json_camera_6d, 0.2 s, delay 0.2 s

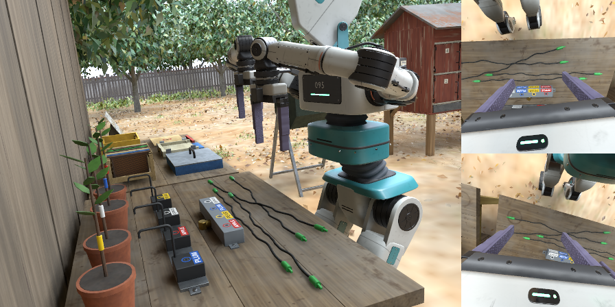R 73 -136 1382, 9 97 23, 42 17 -89, 128. L 116 -31 1066, 9 97 23, 42 17 -89, 128. Base. Camera 1266, -9 -97 -23
{"right": {"position": [0.073, -0.136, 1.382], "rotation": [0.905, -0.176, 0.387, 0.415, 0.170, -0.894], "gripper": 0.128}, "left": {"position": [0.116, -0.031, 1.066], "rotation": [0.905, -0.176, 0.388, 0.416, 0.170, -0.893], "gripper": 0.128}, "base": [0.000, 0.000, 0.000]}

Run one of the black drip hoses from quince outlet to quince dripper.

{"right": {"position": [0.047, -0.117, 1.383], "rotation": [0.949, -0.115, 0.293, 0.311, 0.194, -0.931], "gripper": 0.088}, "left": {"position": [0.114, -0.011, 1.026], "rotation": [0.866, -0.150, 0.477, 0.497, 0.154, -0.854], "gripper": 0.088}, "base": [0.000, 0.000, 0.000]}
